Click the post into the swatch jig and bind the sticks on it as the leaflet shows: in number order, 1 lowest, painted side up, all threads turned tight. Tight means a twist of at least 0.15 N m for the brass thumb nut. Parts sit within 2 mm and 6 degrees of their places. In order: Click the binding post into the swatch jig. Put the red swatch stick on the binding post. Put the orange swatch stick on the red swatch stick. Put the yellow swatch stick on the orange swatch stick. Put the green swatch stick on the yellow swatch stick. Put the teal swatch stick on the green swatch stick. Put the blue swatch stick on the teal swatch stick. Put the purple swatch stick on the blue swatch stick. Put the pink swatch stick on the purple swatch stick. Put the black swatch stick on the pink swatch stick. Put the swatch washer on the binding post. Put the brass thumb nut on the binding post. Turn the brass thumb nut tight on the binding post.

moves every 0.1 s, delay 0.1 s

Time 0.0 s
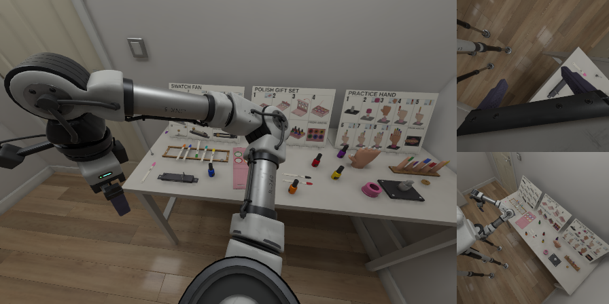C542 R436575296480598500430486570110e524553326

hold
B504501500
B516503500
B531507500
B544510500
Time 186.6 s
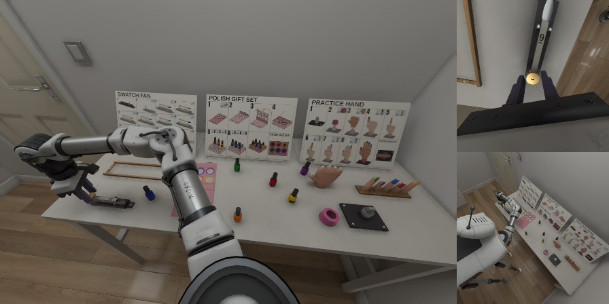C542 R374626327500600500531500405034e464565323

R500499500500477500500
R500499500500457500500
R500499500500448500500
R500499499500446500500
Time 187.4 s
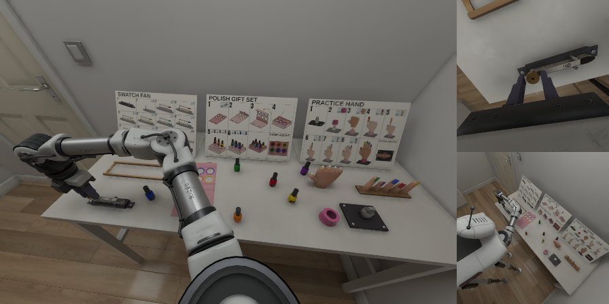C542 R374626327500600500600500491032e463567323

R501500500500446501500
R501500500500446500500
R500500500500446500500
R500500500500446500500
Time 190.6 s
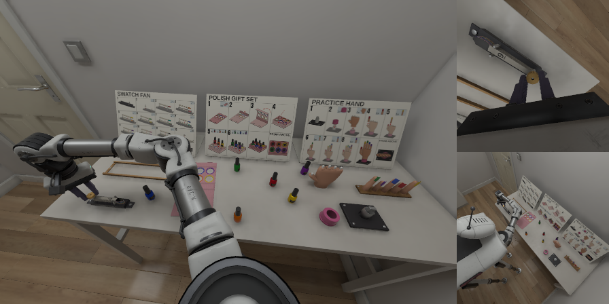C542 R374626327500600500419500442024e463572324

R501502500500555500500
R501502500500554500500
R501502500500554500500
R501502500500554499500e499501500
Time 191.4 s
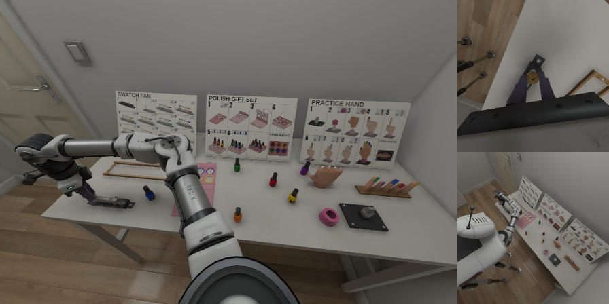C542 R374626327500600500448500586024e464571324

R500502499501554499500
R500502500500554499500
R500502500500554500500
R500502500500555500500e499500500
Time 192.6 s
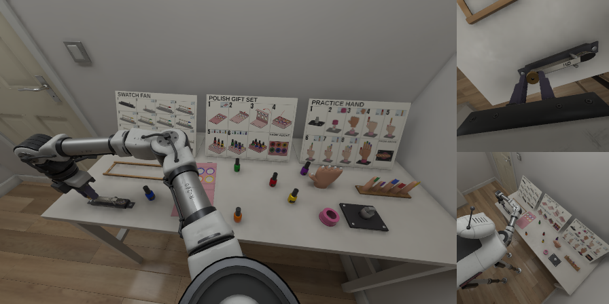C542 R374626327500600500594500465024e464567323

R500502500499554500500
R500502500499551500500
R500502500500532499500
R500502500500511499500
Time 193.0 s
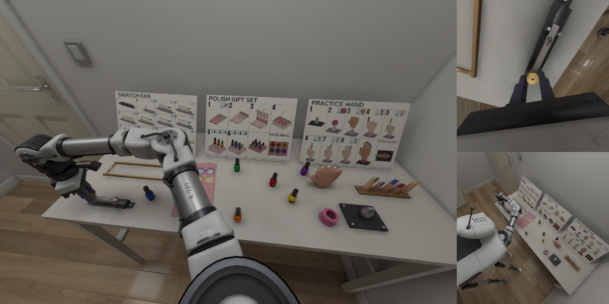C542 R374627327499600500540500408024e464566323

hold
hold
R500502500500499500510
R500502500500499500509
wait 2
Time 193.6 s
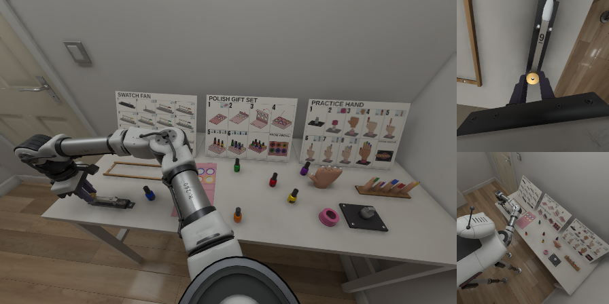C542 R374627327500600500531500405024e463565323

hold
hold
R500499500499488500500
R500498500499466500500
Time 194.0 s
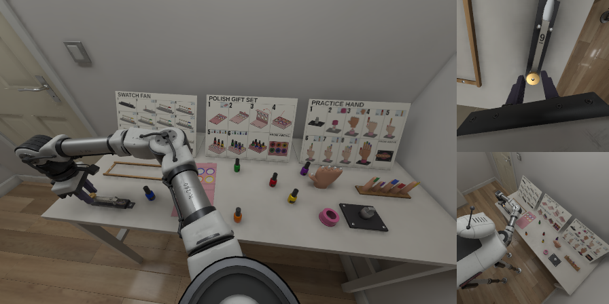C542 R374627327500600500534500406033e463566323

R500499499500451500500
R500500499500446501500
R500500500500445501500
R500500500500446500500
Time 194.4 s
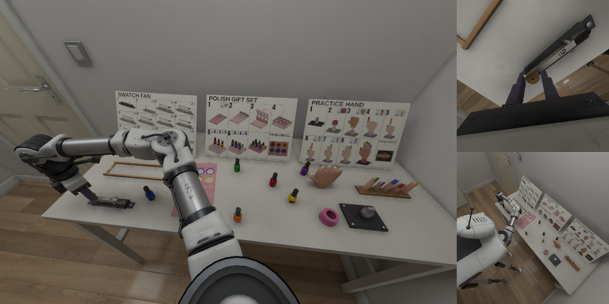C542 R374627327500600500588500452033e464567323

R500500499500446500500
R500500500500445500500
R501500501500446500500
R501500500500446500500
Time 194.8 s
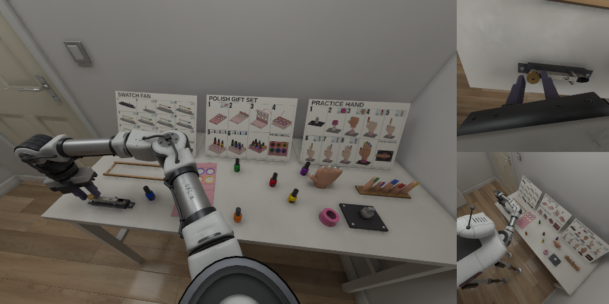C542 R374627327500600500595500532033e463568324

R501500500500446500500
R500500500500446500500
R500500500500445501500
R500500500500445501500
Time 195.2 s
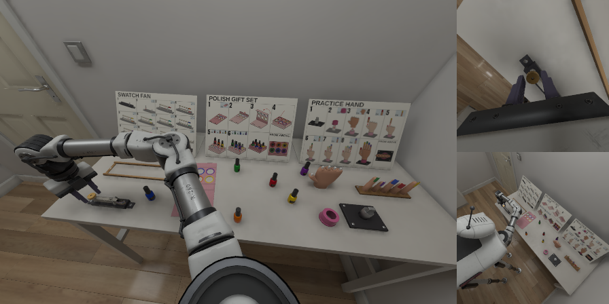C542 R374627327500600500542500591033e464570324

R500500501500446500500
R500500501500446500500
R500500500500446500500
R500500500500446500500
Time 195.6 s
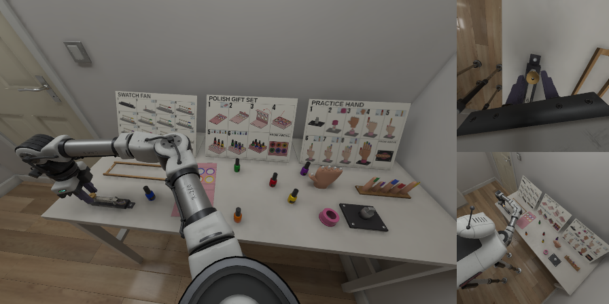C542 R374627327500600500461500592033e464571324

R500500500500445500500
R500500501500445500500
R500500501500446500500
R500500500500446500500e497505500
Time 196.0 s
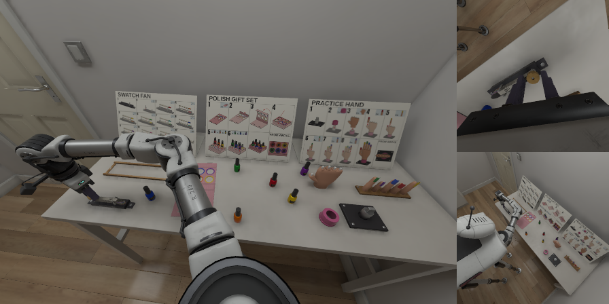C542 R374626327500600500406499534033e464571324

R499500500500446500500
R499500500500446500500
R500500500500446500500
R500500500500446500500
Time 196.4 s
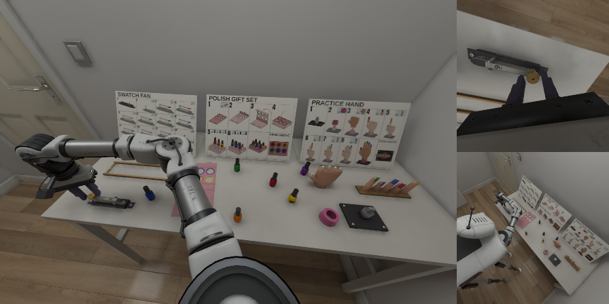C542 R374626327500600500411500455033e464573324

R500500500500445500500
R499500500500445500500
R499500500500458500500
R500500500500480500500
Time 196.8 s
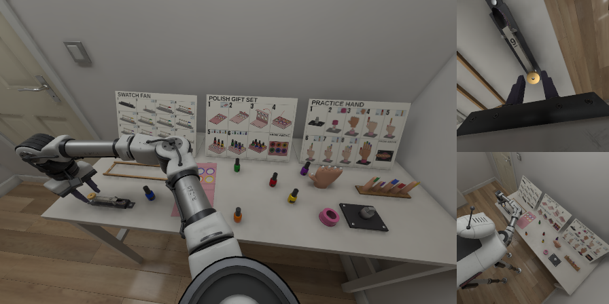C542 R374626327500600500471500404033e464573324

hold
hold
hold
R500500499
R500500499500500500467
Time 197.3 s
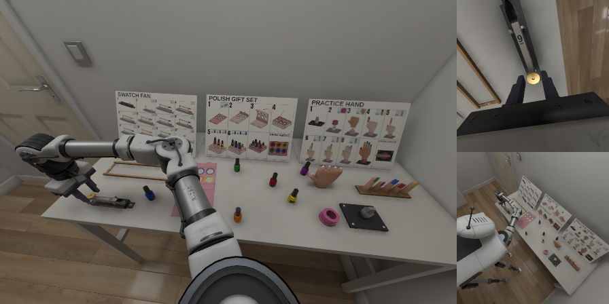C542 R374626327500600500480500402033e464573324

hold
hold
hold
hold
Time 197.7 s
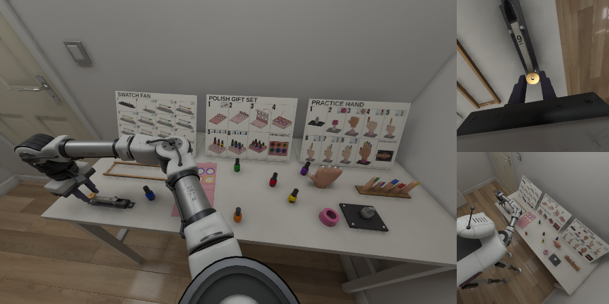C542 R374626327500600500480500402025e464573324

hold
R500500500500504500500
R500501500500520500500
R501502500500538499500
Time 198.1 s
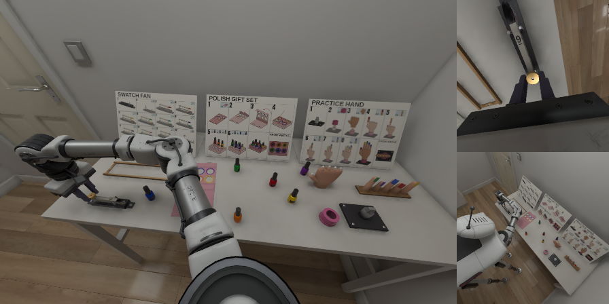C542 R374626327500600500474500403024e464573324

R501502500500547499500
R501502500500548500500
R501502500500548500500e501503501
R501502500500545499500
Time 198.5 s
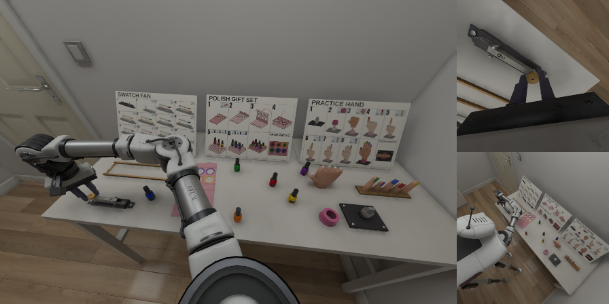C542 R374626327499600500419499442024e464573324

R501502500500529499500
hold
hold
hold
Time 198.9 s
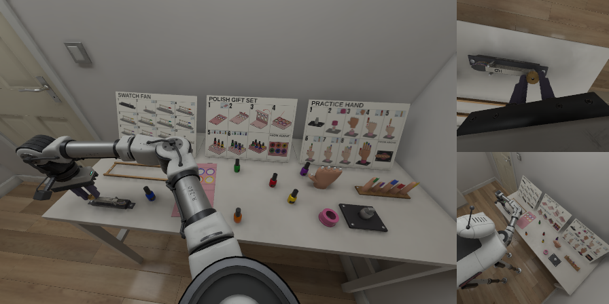C542 R374627327500600500404500473024e464574324

R501501500500498500500
R501501500500496500500
hold
R501500500499498499500
R501499500
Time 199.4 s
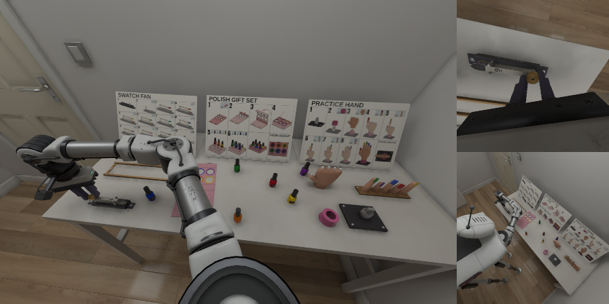C542 R374627327499600500404499471024e464574324

R501498500
hold
hold
hold
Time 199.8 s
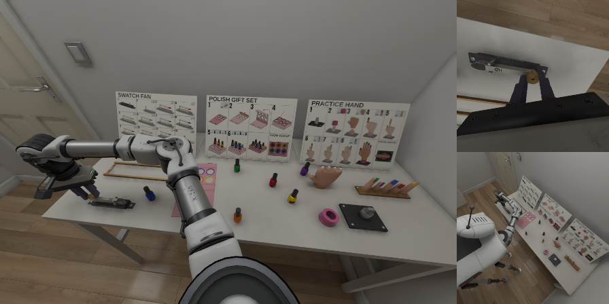C542 R374627327499600500405499470024e464574324

R501502500
R501503500
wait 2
R501501500500500499500
R501500500500502499500
